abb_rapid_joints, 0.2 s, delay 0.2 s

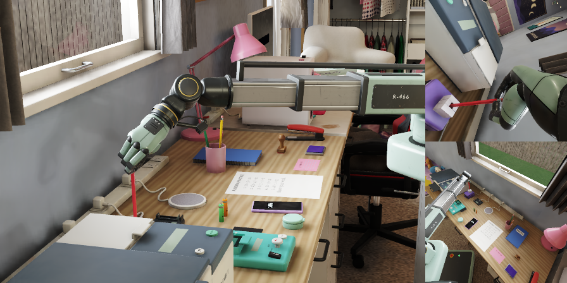R joints 16 94 143 143 31 -48 -82, 872 -161 964, 46 -31 -83, 70 71 12, 0, tips 17 34 105, 19 55 107, 7 43 70, -9 33 67. Torso joints 568. Camera 1379 1133 1423, -47 -84 -27, -87 49 -2
MoveAbsJ [15.6,94.1,143.3,143.3,30.9,-47.9,-81.9], vmax, fine, tool0;
g_MoveTo 0.0;
Set_thumb [17.1,34.1,105.4];
Set_index [18.9,54.6,107.4];
Set_middle [6.8,43.4,70.3];
Set_ring [-8.9,33.3,66.8];
Set_torso [568.0];

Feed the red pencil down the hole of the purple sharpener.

MoveAbsJ [15.6,96.3,144.0,144.0,29.9,-49.8,-80.4], vmax, fine, tool0;
g_MoveTo 14.3;
Set_thumb [17.1,25.0,106.9];
Set_index [17.3,66.8,107.4];
Set_middle [6.8,43.4,72.3];
Set_ring [-9.9,37.3,66.3];
